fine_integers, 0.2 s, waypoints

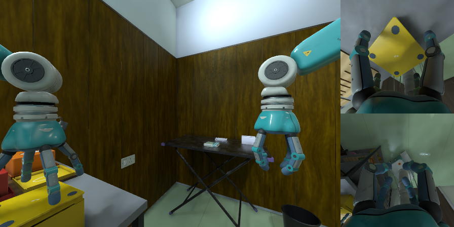R 476 -246 123, -2 4 -100, -99 -15 1, 36, tips 0 -25 123, 25 0 123, 0 25 123, -25 0 123. L 421 256 103, 0 -1 -100, 87 -49 0, 126, tips 0 73 123, 73 0 123, 0 -73 123, -73 0 123. Base. Head 0 0. Camera 168 0 244, 100 0 0, 0 -100 0
47552,-24570,12266,-23664,20403,556,3624,0,-2492,12283,2451,0,12295,0,2472,12295,-2463,0,12291,42088,25573,10320,27070,15773,-109,12610,0,7266,12316,7281,0,12302,0,-7260,12307,-7261,0,12300,0,0,0,11,16

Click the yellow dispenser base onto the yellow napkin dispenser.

47547,-24540,12274,-23665,20404,552,3605,0,-2499,12282,2461,0,12290,0,2433,12319,-2487,0,12340,42061,25642,9902,26435,15750,-1481,12610,0,7197,12321,7317,0,12288,0,-7297,12292,-7292,0,12277,-2,-2,1,16,21
